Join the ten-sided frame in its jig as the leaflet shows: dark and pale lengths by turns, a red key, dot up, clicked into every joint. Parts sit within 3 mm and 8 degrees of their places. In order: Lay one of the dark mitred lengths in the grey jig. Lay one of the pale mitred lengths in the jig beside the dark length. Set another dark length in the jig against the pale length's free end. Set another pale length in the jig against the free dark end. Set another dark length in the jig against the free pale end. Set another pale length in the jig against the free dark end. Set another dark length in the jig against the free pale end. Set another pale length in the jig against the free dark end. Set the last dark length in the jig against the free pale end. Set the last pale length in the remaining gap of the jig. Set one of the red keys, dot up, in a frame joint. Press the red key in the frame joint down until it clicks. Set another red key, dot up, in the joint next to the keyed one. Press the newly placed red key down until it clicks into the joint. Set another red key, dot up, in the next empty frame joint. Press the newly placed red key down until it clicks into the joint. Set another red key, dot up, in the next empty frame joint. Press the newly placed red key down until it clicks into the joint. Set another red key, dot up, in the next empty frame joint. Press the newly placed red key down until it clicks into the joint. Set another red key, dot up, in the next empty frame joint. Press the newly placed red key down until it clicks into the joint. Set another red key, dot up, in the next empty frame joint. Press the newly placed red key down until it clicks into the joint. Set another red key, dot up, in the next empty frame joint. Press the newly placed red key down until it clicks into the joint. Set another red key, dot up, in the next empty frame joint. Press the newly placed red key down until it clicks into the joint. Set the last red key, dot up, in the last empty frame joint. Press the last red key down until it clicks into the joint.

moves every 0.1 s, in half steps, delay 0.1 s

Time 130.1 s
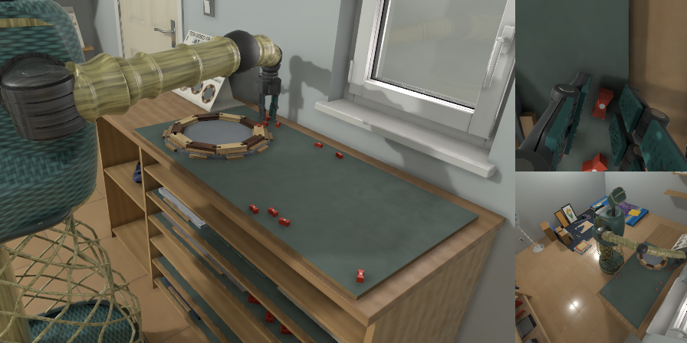C527 R519645656500600500594500533030e493561542

R498500501500500500470
hold
hold
hold
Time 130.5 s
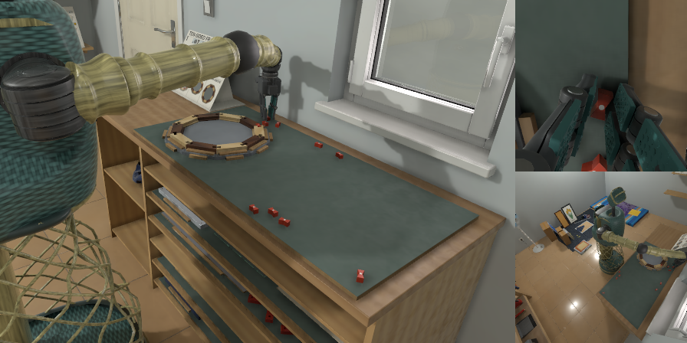C527 R519645656500600500594500533014e493561542

hold
hold
R500488500
R497474499500498500500
R488456491500484500500e515474482
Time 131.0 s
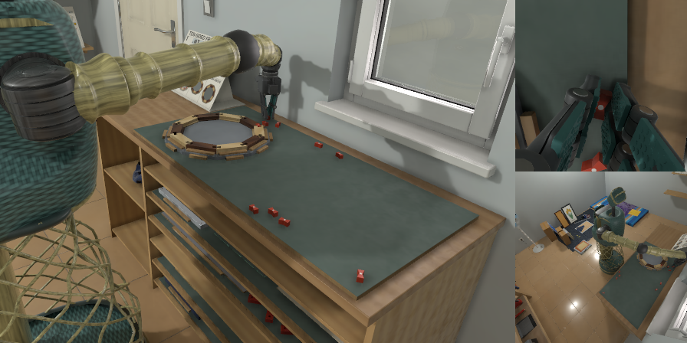C527 R519643656500600500594500533014e493559541

R475446484500470500500
R460454472500464500500
R448472462500462500500
R440488458499462503500e531464452
